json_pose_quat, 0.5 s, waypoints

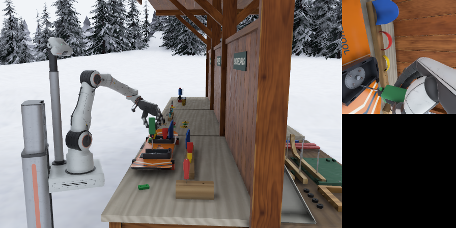R 526 154 255, -15 -73 -67, 99 -16 -6, 36, tips 16 36 176, 30 94 178, 6 94 178, -17 93 173, -39 91 155. Base. Camera 46 -1780 677, 30 94 -17, 95 -30 0
{"arm": {"position": [0.526, 0.154, 0.255], "rotation": [0.245, 0.686, 0.602, -0.327], "gripper": 0.036, "thumb": [0.016, 0.036, 0.176], "index": [0.030, 0.094, 0.178], "middle": [0.006, 0.094, 0.178], "ring": [-0.017, 0.093, 0.173], "little": [-0.039, 0.091, 0.155]}, "base": [0.000, 0.000, 0.000]}

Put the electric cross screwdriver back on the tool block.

{"arm": {"position": [0.530, 0.153, 0.268], "rotation": [0.230, 0.718, 0.562, -0.341], "gripper": 0.021, "thumb": [0.014, 0.067, 0.167], "index": [0.030, 0.076, 0.172], "middle": [0.006, 0.085, 0.174], "ring": [-0.018, 0.089, 0.172]}}
